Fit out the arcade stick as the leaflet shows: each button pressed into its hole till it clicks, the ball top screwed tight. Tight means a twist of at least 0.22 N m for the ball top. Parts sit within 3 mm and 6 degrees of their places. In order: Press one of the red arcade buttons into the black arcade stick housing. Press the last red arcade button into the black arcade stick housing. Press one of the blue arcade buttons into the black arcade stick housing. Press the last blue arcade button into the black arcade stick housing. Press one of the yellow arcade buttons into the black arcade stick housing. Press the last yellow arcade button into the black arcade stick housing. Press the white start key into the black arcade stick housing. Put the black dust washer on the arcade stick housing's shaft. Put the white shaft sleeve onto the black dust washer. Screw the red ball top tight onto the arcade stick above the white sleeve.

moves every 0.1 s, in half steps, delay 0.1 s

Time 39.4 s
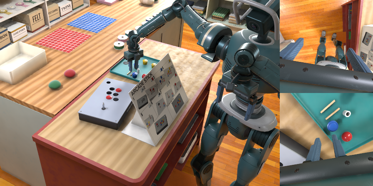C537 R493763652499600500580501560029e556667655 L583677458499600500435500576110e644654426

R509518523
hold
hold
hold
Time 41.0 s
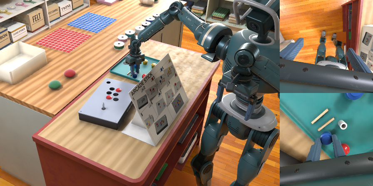C537 R495774656499600501580500559023e552670654 L583677458499600500435500576110e644654426

hold
hold
hold
R498486499498502499500e513500506
R498462496498506499500
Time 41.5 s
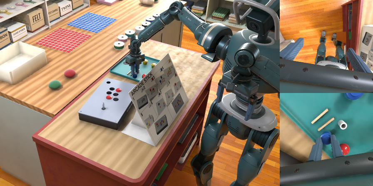C537 R495773656499600501580500559022e552670654 L583677458499600500435500576110e644654426

R492436488500510500500
R485420477500510500500
R472416461500512500500
R464422444500514500500
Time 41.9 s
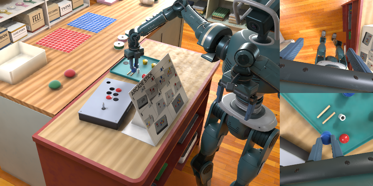C537 R492759653499600500584501554022e557667656 L583677458499600500435500576110e644654426

R456438427501514498500
R454454415500514500500
R455470408500514500500e457524483
R456482403500514500500e453534479
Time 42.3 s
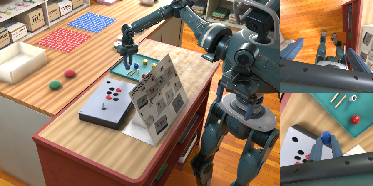C537 R483747637499600501590500545022e553666654 L583677458499600500435500576110e644654426

R459492399500514500500
R464502397500514500500
R470510395499514502500
R476516394499514502500
